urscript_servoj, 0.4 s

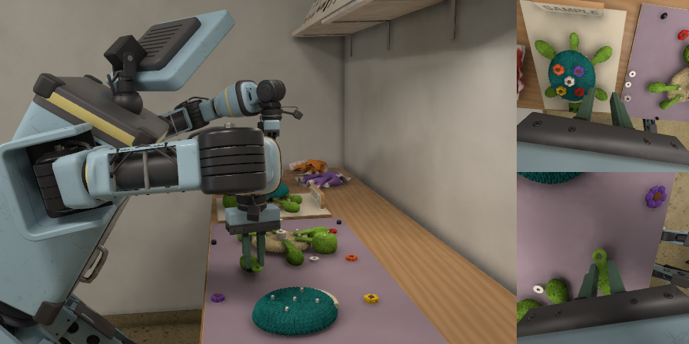R joints 134 34 -106 123 -88 77 166, 409 -118 47, 0 0 -100, -98 -20 0, 18. L joints 137 62 -88 98 100 -104 -150, 507 373 192, -1 -1 -100, -13 -99 1, 28. Torso joints 322. Base. Camera 353 -1102 440, 7 98 -19, 100 -8 -3
servoj([2.3311, 0.6013, -1.8433, 2.1553, -1.5332, 1.3500, 2.8936]) # right
rq_move(213) # right
servoj([2.3922, 1.0856, -1.5272, 1.7177, 1.7398, -1.8131, -2.6108]) # left
rq_move(190) # left
set_torso([0.322])
set_base([0.000, 0.000, 0.0000])

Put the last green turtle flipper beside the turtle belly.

servoj([2.3497, 0.6015, -1.8216, 2.1563, -1.5027, 1.3684, 2.8828]) # right
rq_move(255) # right
